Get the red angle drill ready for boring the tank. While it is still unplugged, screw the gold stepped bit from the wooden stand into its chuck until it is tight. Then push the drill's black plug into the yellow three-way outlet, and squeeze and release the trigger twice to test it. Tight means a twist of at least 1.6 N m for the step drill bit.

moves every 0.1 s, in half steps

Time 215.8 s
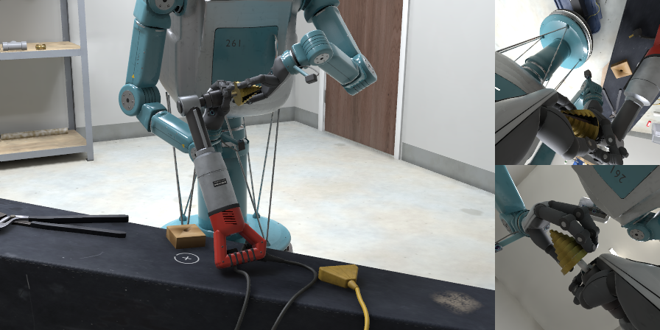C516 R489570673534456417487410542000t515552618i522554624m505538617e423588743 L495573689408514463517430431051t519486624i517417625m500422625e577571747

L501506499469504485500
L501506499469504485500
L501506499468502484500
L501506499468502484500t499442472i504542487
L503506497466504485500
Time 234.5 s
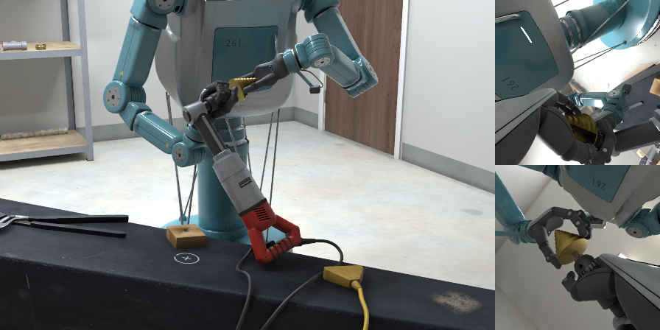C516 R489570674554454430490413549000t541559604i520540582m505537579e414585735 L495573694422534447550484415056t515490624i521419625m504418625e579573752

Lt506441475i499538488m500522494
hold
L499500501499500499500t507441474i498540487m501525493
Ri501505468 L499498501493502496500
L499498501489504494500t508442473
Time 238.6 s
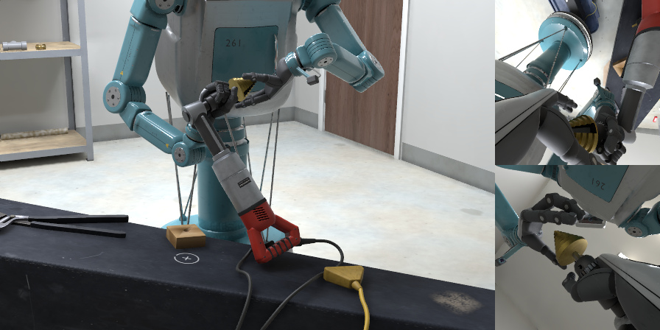C516 R489570674555454430489413549000t540558605i520538581m505537579e414585735 L497573693405507471516430431096t515514622i521394624m504393625e582569748

L499504496493526521500
L496504496493526521500
Rm502505472 L496502496491526522500
L496502496491526522500
L496504496493526521500
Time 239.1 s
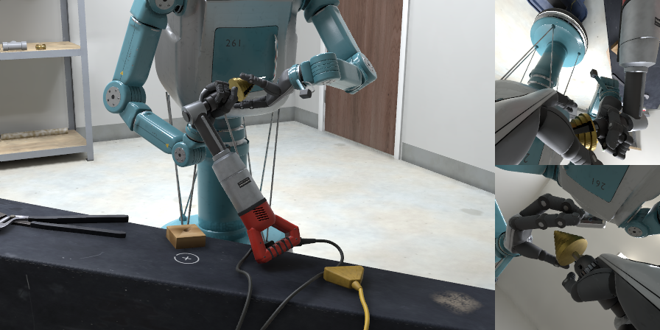C516 R489570674554454430490413549000t540558605i520538581m505537579e414585735 L496573693401486494514428432096t515512623i521394624m504394625e576569744

Rt493516492 L496504496491526520500
L494502497491526520500e478480466
L492500500493526521500e481474463
L487498501493524518500e481472463
Rt494516491 L483494505493524518500e478474466
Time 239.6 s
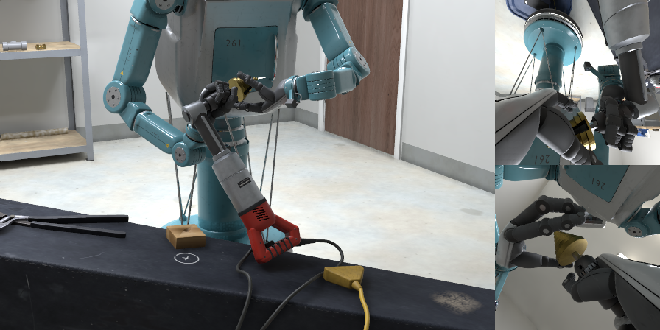C516 R489570674554454430489413548000t540558606i520538581m505537579e414585735 L494573694407468518512426434096t515512623i521394624m504394625e569564735

L480492508494522517500e475474468
L479490510493522515500e472476471
Rm503505472 L477488514493522515500e469476471
L476488512494522514500e466476474
L480488511496518513500e468478478
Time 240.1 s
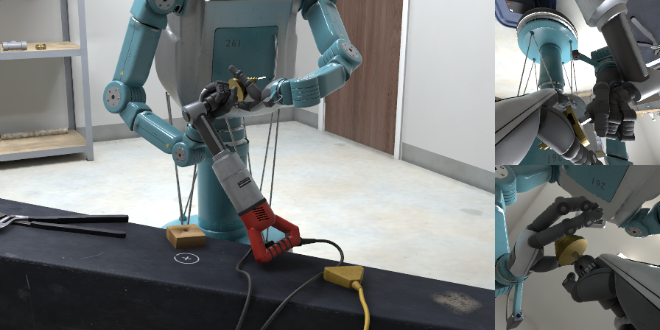C516 R489570674554454430489413549000t540558605i520538581m505537579e414585735 L489570698418457539510424436096t515512623i521394624m504394625e562558728

L484490507496514510500e473482484
L491496506497508506500
hold
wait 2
L497500500
hold
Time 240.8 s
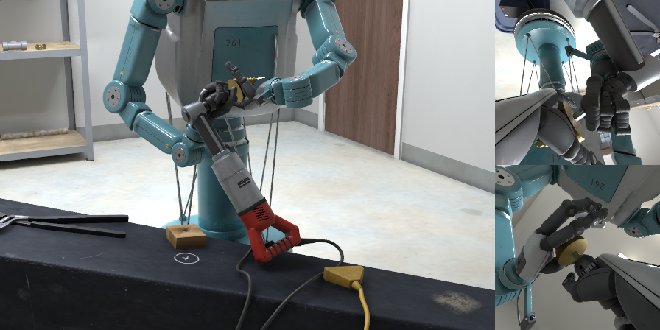C516 R488570674555454430489413549000t540558605i520538581m506537579e414585735 L487568699423454545509423437096t515513623i521394624m504394625e558556725

Lt502500500i500499500
Rt495516491m502505472 Lt527481503i501492496m500494499
Lt554451493i503477487m500480496
Lt557422474i505468479m500466488
Lt526408456i504472479m500467484
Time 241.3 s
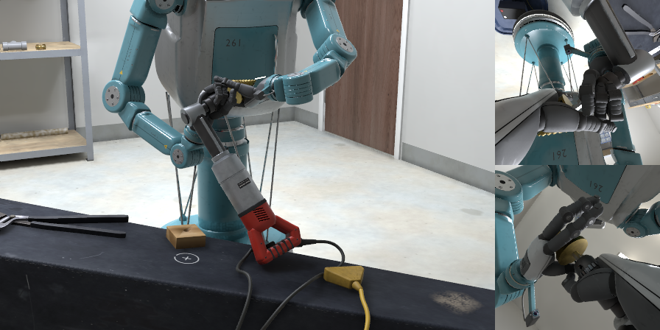C516 R487572675556454430489413548000t541557605i520536580m506537579e413585735 L487566698424454546511421439096t567477618i524367609m504365618e559555725

Rt494516492i499506472 Lt500415455i503485487m500480486
Rt493516492i499508472 Lt489427460i501496495m500490491
Rt492516493 Lt496442467i501502502m500494495
Ri500509472 Lt496450475i499534522m500512509
Ri500509472 Lt490461485i497582515m501570520
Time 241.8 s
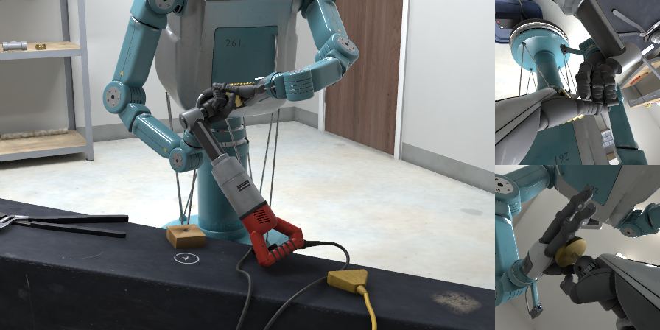C516 R487573674556453432487414549000t541553607i519533579m505536578e414585734 L488565698426455549514418445081t573462612i524372610m504360614e560555725

Lt475465489i496598477m501605487
Lt465472491i497571449m501584448
Ri500509472 L490512507t472480488m501538442
Lt478485490i500520457m500506466
Lt478484493i500514455m500503470
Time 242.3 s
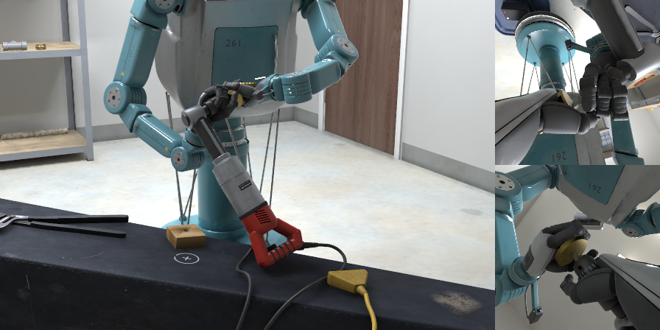C516 R488572673556452433488415551000t541553607i519534579m505536578e415586733 L487567699423456546508421439000t550452607i522445599m505459586e560556726

Lt482481491i500510456m501500473
Rt493519491 Lt481478491i499509455m501498472
Lt490472485i498509454m501494475
Ri500509472 Lt496473484i498508453m502491476
Lt498468480m502490477
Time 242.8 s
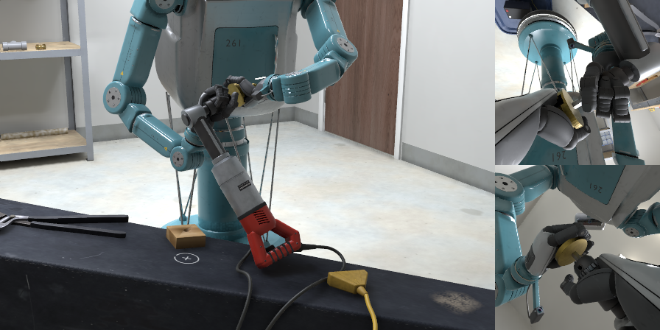C516 R489572673557453433489415551000t541553607i519534580m505536579e414586733 L487567700423457546507422438000t528452609i522447598m505465579e559555725

Lt502469480m502490475
L501510496503498503500t503470479m501490476
Rt493519490 L501510499497500500500t504470478m501490475
L500508503494502497500m501490475e504488493
Rt494519490 L499508504493504496500e504484490
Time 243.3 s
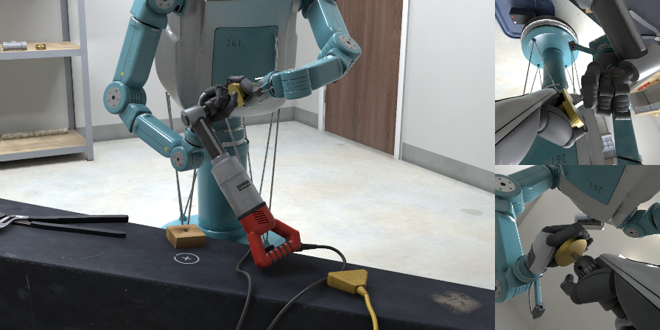C516 R488572673556452432489415551000t540554607i519534579m505536578e414586733 L487567700421461548504419442000t526448610i522447597m506467575e562554725

R503482503 L499504504493506496500t505475480m500489476e502484490
L497502506490506496500t505473478
Rt493518491 L498502507490508496500t505473477m500488477e502480490
L496502507490508496500t505472476
L494504506490508493500t506475478
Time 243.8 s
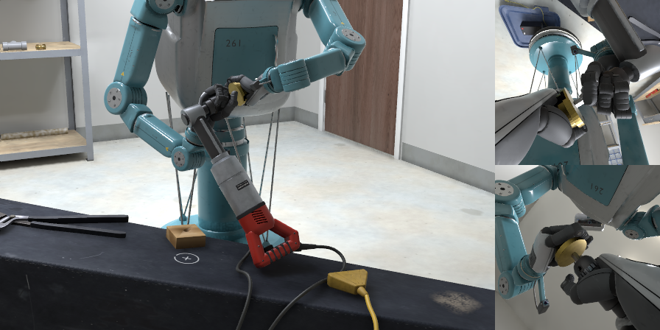C516 R488572673554451432489415552000t540554606i519534579m505536578e415586733 L487568701421470554498414448000t526447610i522449596m506469573e564550723

Rt494518492 L496504504487508493500t506475477e499476487
L496504504486508491500t504472475m500487479
L496504504486508491500t504472475e497472486
Rt494518491 L494506500489508497500m500489486
Lt503475477m500489487
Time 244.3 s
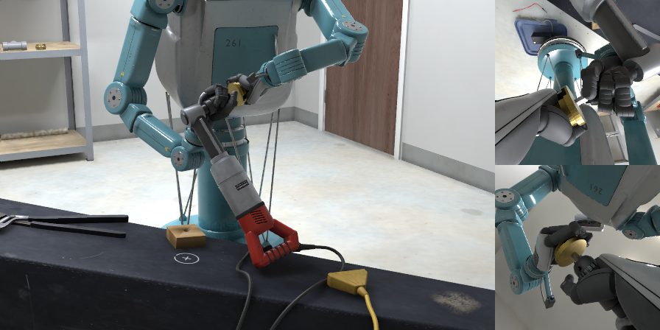C516 R488571673555451433489416553000t540553607i519534579m505536578e415586733 L487569703421480558489411455000t527445608i522450593m505467563e566544721

Ri501508472 Lt503476477
L496504499494504503500t503475476m501489489
hold
Lt504476477
L496504499494506503500t503475475m501488490
L496506499490506498500i499505457m501488491
L494506500486508497500t503476476
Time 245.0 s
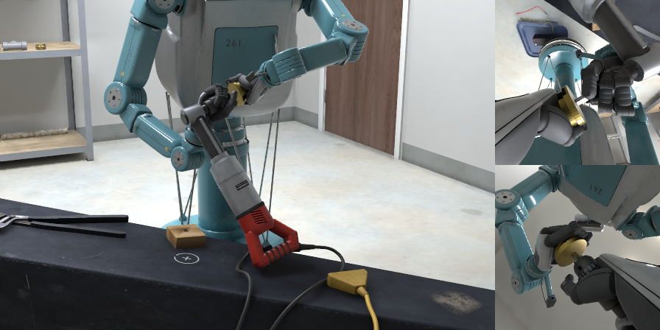C516 R488571673555450433489416553000t540553607i519534579m505536578e415586733 L487569703421483559487411457000t527445608i522451593m506467563e566544721

Rm503506472 L494506500483508494500t503475475m500488492
L494506500483508494500
L493506498482508493500t504476476i499504458m500488493
L492506497483506491500t503476475m500488494
L492506497482504490500t503476476m500487494
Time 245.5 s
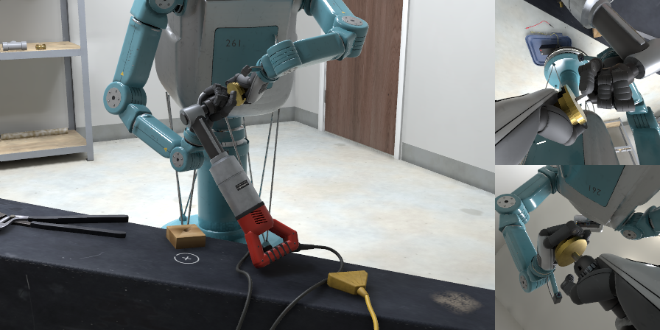C516 R488571673555449434488417554000t540553607i519534579m505536578e415586732 L487570704424492564481408466000t528443606i521452588m506466564e566541719

L493506498482504490500t502477477m500487494
L493506498482506490500m500487495
L493506498483506488500t501478478
Lt502478478
L494504497490504493500m499486496
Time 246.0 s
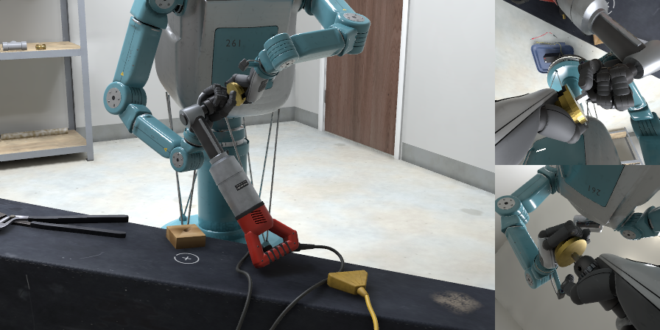C516 R487571673555449434488417554000t540553607i519534579m505536578e415586732 L487571704425500566477406474000t528444607i521454588m506466564e567539719

Lt502478479
Lm499486497
Lt503478479
L492502497492504491500
L493504498487506487500t503478480m500486497
L493504498483508486500
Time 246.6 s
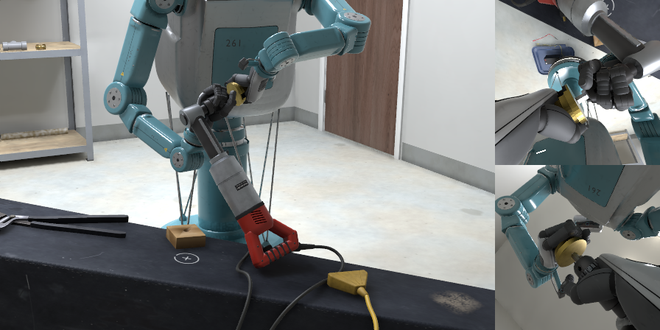C516 R487571673555449434488417554000t540553607i519534579m505536578e415586732 L487572704425503566475406477000t529444607i521454588m505465566e568538719

L492504500483508486500t503478480
L492504500483508486500t503478481m501486496
L492504500482508484500
L492504500480508483500t503478481m500486497
L492504500480508483500t503479482
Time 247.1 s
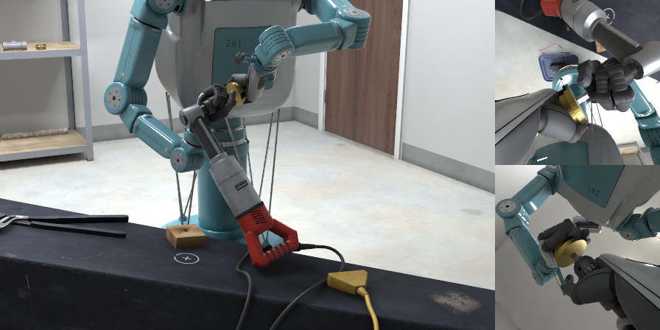C516 R487571673554448434487417555000t540553607i519534579m505536578e415586732 L487573704428513568469406486000t530444606i521455587m505465566e568535718

L492504500480508483500
L492504500480508483500
L492502500482508481500t502478483
L492502500485508484500
L490502498486508486500t503478484m501485497
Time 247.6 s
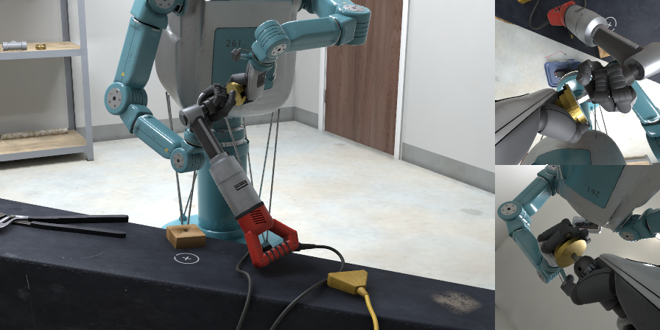C516 R487571673554447435487418556000t539553607i519534579m505536578e415586731 L488575705431522569464407493000t531445606i521455587m505465567e568533717

Rm502505472 L489502500485508487500
L490502498485506487500
L490500498485506487500
L490500498486508486500t502478484
hold
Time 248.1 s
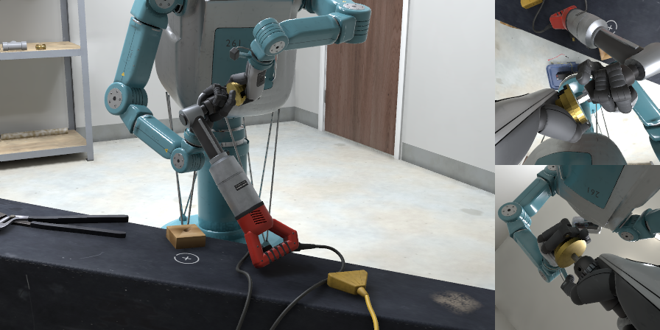C516 R487571673554447435486418556000t539553607i519534579m505536578e416586731 L488575705432526568461408496000t532445607i521456587m506465567e568532717

Lt503478485
hold
hold
Rm503505472 L489502500485508490500
Rm503505473 L489504500480510488500
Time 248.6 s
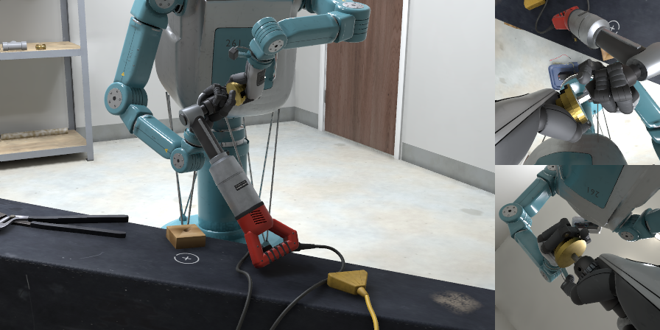C516 R487571673554447435486418556000t539553607i519534579m505536578e415586731 L488575705432528568459409497000t533446608i521457587m506464567e567531717

Rm503505472 L490504498479512487500
Rm503505473 L489504497479512487500m499486497
Rm503506473 Lm500493496
Li500492476m500494495
Li500492475
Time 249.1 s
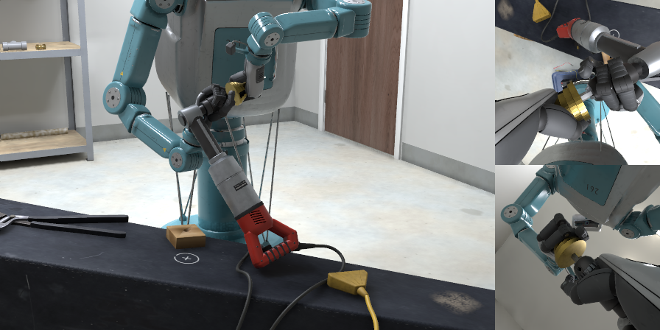C516 R487571672555449434487417554000t540553607i520534579m505536578e414586731 L489576705435537567455411506000t535442605i520463576m505454567e568529717

Li500492476m500496494
Lt500482487
L487500496t499499501i500498495m500504497
Lt498509509i500499515m500506506
Lt497532519i501481541m500495536
Lt487551517i502447547m500462555
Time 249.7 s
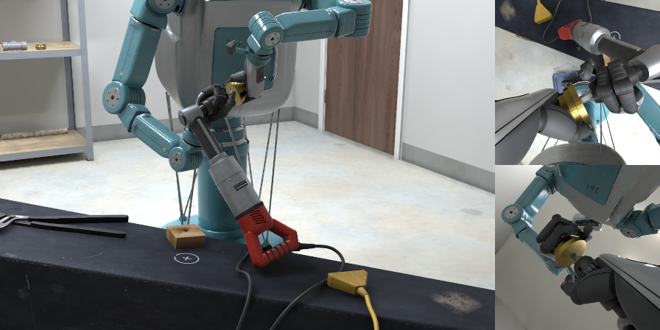C516 R487571673556450434487416552000t540553607i520534579m505536578e414585732 L489576704435539566454412506000t532464621i521454609m505458591e569529717

Rm503506472 Lt485550508i502441530m499437546
Rm503506473 Lt489532501i501454506m499445521
Rm503506472 Lt492520496i499478496
Rm503506473 Lt495512497i498488496m500489499
Rm503506472 Lt497507498i499493497
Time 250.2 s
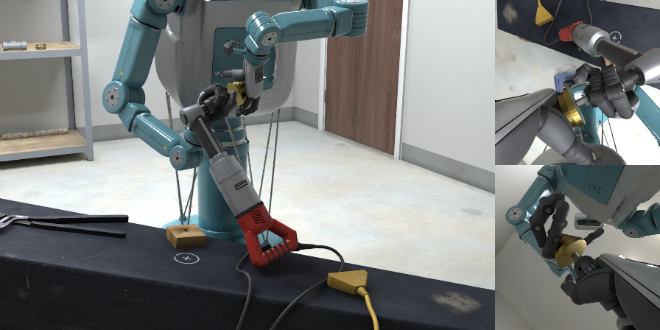C516 R488571673556452432489415551000t540553607i520534579m506536578e414585733 L489577704437539567453412507096t516511623i521394624m504395625e567528716

Rm503506473 L489496505497506500500
Rm503506472 Lt500494501i500498499m500502500
L498492510t500495501i500501500m500505500e500488497
Ri500509472 L511486514t500495501m500505500
Rm502506473 L527480519t500495500i501500500m500505500
Rm502505472 L536476520499502499500m500505500
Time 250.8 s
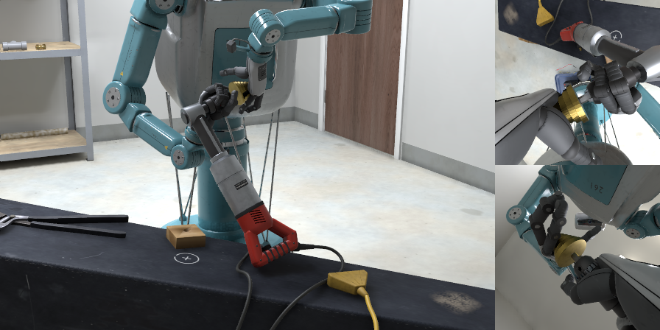C516 R489571674555452432490415551000t540553607i519534579m506536578e414586734 L492575706438539568453412508092t515505624i521397625m504399625e570526716

R504488493 L542478515500494500500t500488502i500507502
R507486487506504509500 L547480508503488500500t501466500i499523504m500512501
R512482478506502509500 L547482499506480500500t503447491i499536501m500519499
R516480471506500509500 L545484492508472500500t500512499i501492498m500498500
R528476457508498509500m502506473 L545484487510468502500t499531500i501480496m500491500
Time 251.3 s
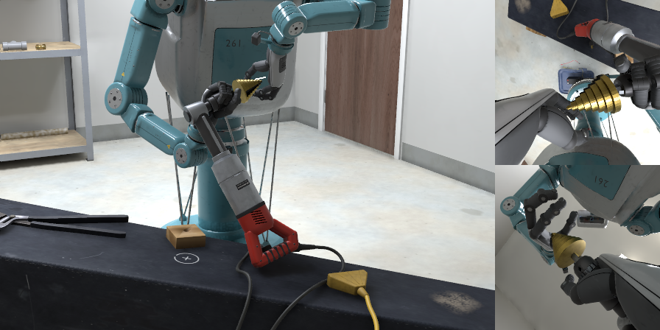C516 R490570670555453431490414550000t540554607i519534579m505536578e416586731 L502570707431538562453412501028t517464623i520426629m504416625e583524722

R538472441510496510500 L544484485508466503500t498522502i501496498m500501501
R542466429511494511500m502506472 L544484485508464503500t499493498i500517498m500517500
R542468426511496511500m502506473 L544486485510466502500t500492499i500511499m500511500
R541472427511496511500 L540484486510466502500t500503499i500496499m500498499
R541474427513496513500 L536484488508466500500t500513499i500486499m500488499
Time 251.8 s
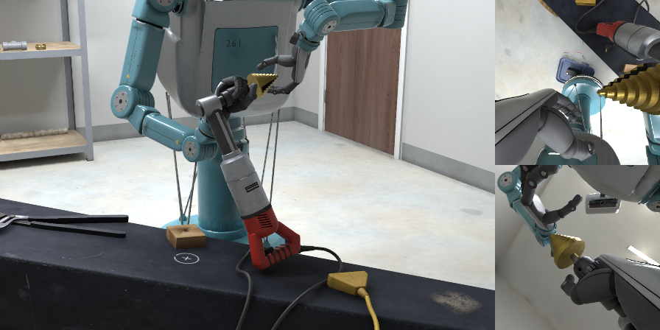C516 R500564654560460431492411545000t539554607i519534579m505536578e423587720 L513566702414532540457412479052t515486625i521420626m504419626e595524730

R541476427511496514500 L524486490508466500500t500515500i500485500m500486500
R539474426511496514500 L513488490508468503500
R532470433512494516500i501508473 L502488493508470503500i500496500m500495500e518492519
R526456441515494516500m503505473 L496488493507470502500
R515442455518492519500 L493488496507470502500
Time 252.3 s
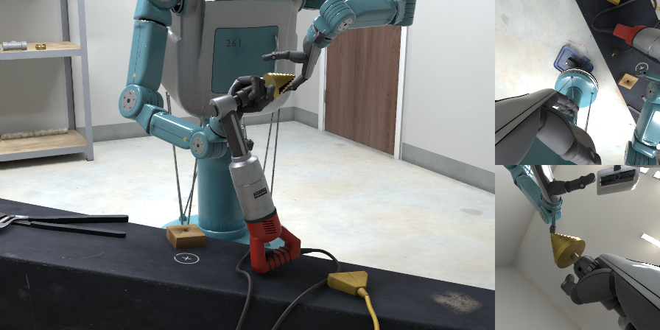C516 R511562634566472430498407536000t540554607i519534579m505536577e429584707 L516562697405528513469414460084t515503625i521404626m504404626e602523736

R505436468521490519500 L492488497507470502500
R490442476521492519500i502508473 L492488494508470500500
R478448477518492516500 L492488494508468500500
R468456478514494514500 L492490497507468502500
R458464477511494511500 L492488497507470502500
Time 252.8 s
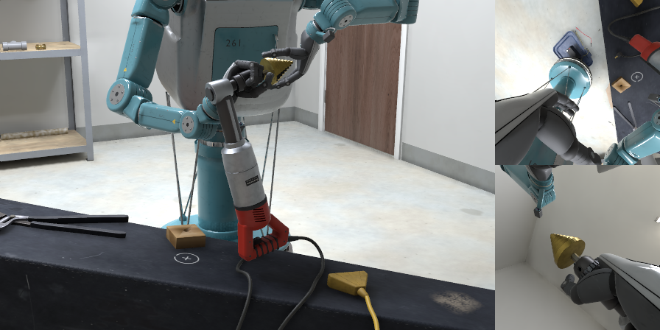C516 R509554627572485432505404526000t540554607i519534578m505536577e422580702 L514560694405527488483417446084t515503625i521404626m504403625e605522739

R454470478 L492488494507470502500
R452474477508496509500m504506474 L490488496508470503500
R455476477508496509500 L490488496508470503500
R455478477508496509500 L490488496507470502500
R461482480508496509500 L490488496507470502500
